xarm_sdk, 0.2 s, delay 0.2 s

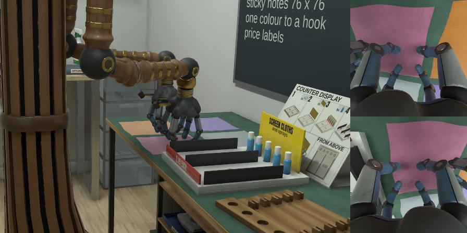R 425 -1 45, 0 17 -99, 71 70 12, 65, tips 0 -42 179, 43 0 179, 0 42 179, -42 0 179. L 426 149 45, 0 -18 -98, -71 69 -12, 65, tips 0 42 179, 42 0 179, 0 -42 179, -42 0 179. Base. Camera -239 -1674 548, 35 91 -23, 94 -35 4
right.set_servo_cartesian([425.4, -1.2, 45.5, 173.0, -6.9, 135.4])
right.set_gripper_position(282)
right.move_thumb(0.0, -42.1, 178.8)
right.move_index(42.6, -0.3, 179.3)
right.move_middle(0.1, 42.4, 179.1)
right.move_ring(-42.2, 0.0, 178.8)
left.set_servo_cartesian([426.2, 149.4, 45.4, -173.0, -7.3, -135.3])
left.set_gripper_position(281)
left.move_thumb(0.0, 42.2, 178.8)
left.move_index(42.4, 0.0, 178.8)
left.move_middle(0.0, -42.0, 178.8)
left.move_ring(-42.4, 0.0, 178.8)
base.move(0.0, 0.0, 0.0)

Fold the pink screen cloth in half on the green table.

right.set_servo_cartesian([425.8, -1.3, 27.9, 172.8, -6.8, 135.4])
right.move_thumb(0.0, -41.9, 179.1)
right.move_index(42.8, -0.3, 179.3)
right.move_middle(0.1, 42.6, 179.3)
right.move_ring(-42.2, 0.1, 179.5)
left.set_servo_cartesian([425.5, 149.7, 27.8, -172.9, -7.2, -135.3])
left.set_gripper_position(282)
left.move_thumb(0.0, 41.8, 178.8)
left.move_index(42.6, 0.0, 178.8)
left.move_middle(0.0, -41.8, 178.8)
left.move_ring(-42.5, 0.0, 178.8)
